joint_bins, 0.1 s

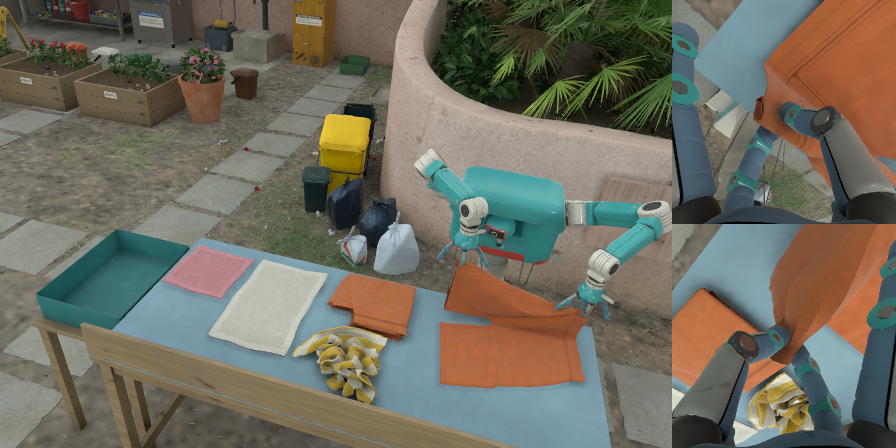R joints 132 41 -114 72 137 -84 38, 521 -134 1048, -1 0 -100, 100 8 -1, 0, tips 0 -4 124, 85 0 118, 0 10 123, -75 0 122. L joints 120 67 -116 96 -61 72 45, 494 294 934, -1 0 -100, 100 9 -1, 2, tips 0 4 123, 75 0 122, 0 -11 124, -85 0 117. Torso joints 331. Base. Camera 2025 -139 2095, -80 -24 -54, -32 95 5

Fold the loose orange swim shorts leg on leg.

124 122 129 114 127 124 123 0 128 128 128 128 128 128 128 128 128 128 128 128 126 126 128 124 128 128 127 0 128 128 128 128 128 128 128 128 128 128 128 128 128 128 128 128
